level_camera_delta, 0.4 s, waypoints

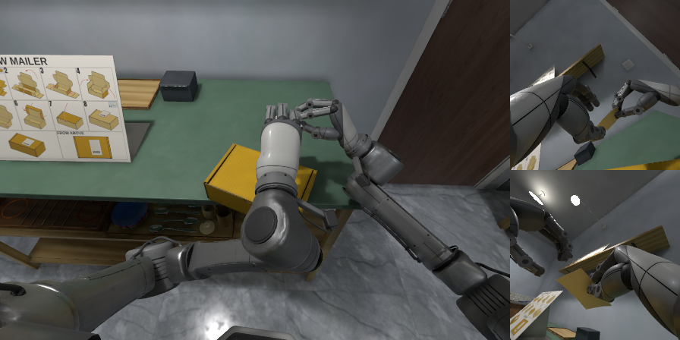R 96 357 463, -94 15 30, -6 -96 28, 0, tips 17 43 134, 25 54 136, 7 54 135, -11 54 132. L 60 332 377, 6 55 83, -4 84 -55, 42, tips 14 -22 134, 25 -80 135, 6 -80 135, -12 -81 131. Base. Camera 561, 0 76 65, 100 0 0

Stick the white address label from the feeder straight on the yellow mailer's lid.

R500500500t503525489i496486494m499493496r500496499 L500500501500500500500t500500500i500501500m500500500 B500500500
